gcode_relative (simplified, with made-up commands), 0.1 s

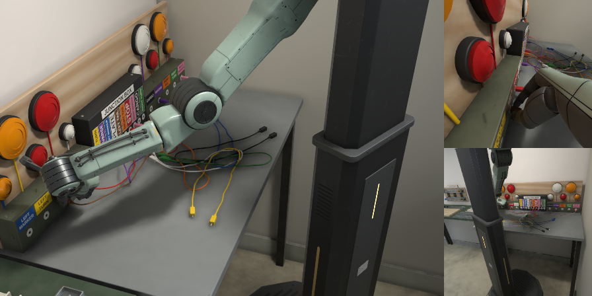R 405 540 53, 47 19 -86, 36 -93 0, 0, tips 16 42 148, 22 68 151, 8 54 76, -14 52 68. Base. Camera -669 941 880, 63 -56 -54, -67 -74 -1

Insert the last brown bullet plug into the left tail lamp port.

G91 G1 X0.2 Y-0.1 Z-0.6 A0.0 B0.0 C-0.4 S0.0
